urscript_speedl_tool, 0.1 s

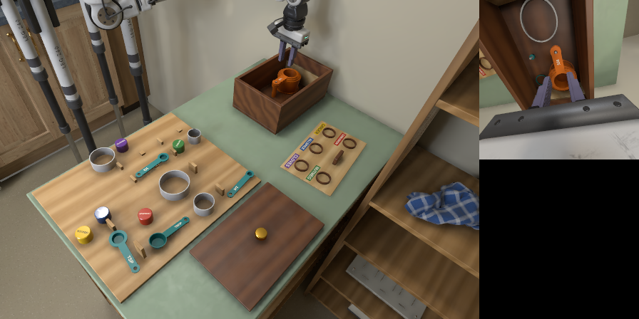R 204 616 998, 1 100 0, -73 0 68, 30. Base. Camera 770, 5 76 65, 100 -7 0

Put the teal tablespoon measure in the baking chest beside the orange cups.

speedl(in_tool([0.001, -0.001, -0.024, 0.00, 0.00, 0.00]), a=5)
rq_move(185)
set_base([0.000, 0.000, 0.00])
